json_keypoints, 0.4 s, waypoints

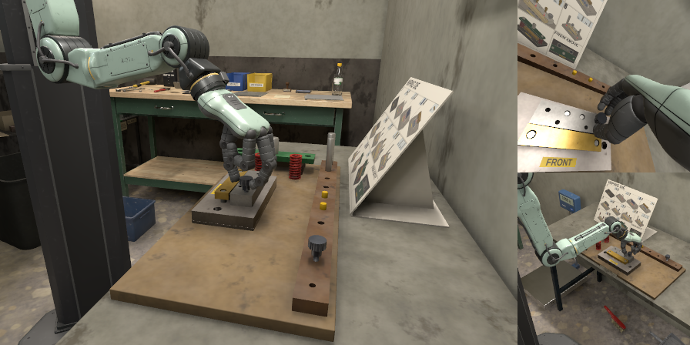R 496 340 100, 1 -1 -100, 83 56 0, 31, tips 20 31 148, 31 81 150, 8 81 149, -13 48 79. Base. Camera 1065 107 321, -86 39 -33, 41 91 2
{"arm": {"points": [495.3, 340.3, 219.9, 474.9, 325.4, 99.9, 517.2, 354.0, 100.0], "thumb": [19.7, 31.1, 148.2], "index": [31.1, 81.0, 149.6], "middle": [8.1, 81.4, 149.4], "ring": [-13.4, 48.3, 79.2]}, "base": [0.0, 0.0, 0.000]}

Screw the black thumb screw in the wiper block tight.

{"arm": {"points": [496.5, 338.8, 219.1, 483.9, 317.5, 99.0, 508.8, 361.5, 99.2], "thumb": [19.9, 31.2, 148.2], "index": [31.1, 81.1, 149.6], "middle": [8.1, 82.1, 149.1], "ring": [-13.4, 48.8, 79.5]}, "base": [0.2, 0.0, 0.000]}
